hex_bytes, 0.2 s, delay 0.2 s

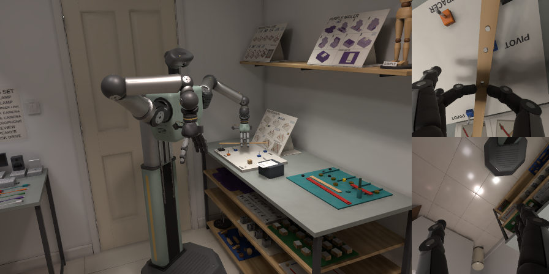R -81 450 1339, 0 100 0, 52 1 85, 126, tips 0 -75 145, 23 74 147, 0 74 147, -23 74 147. L 247 715 2334, -2 100 -7, 10 7 99, 15, tips 0 20 130, 23 -78 145, 0 -13 131, -23 -78 145. Base. Camera 800, -1 27 96, 100 5 0

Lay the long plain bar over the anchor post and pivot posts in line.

80080080080080080000080080080080080080080080080080080080081180086B80080D894FF4800800800800800800800800800800800800800800800
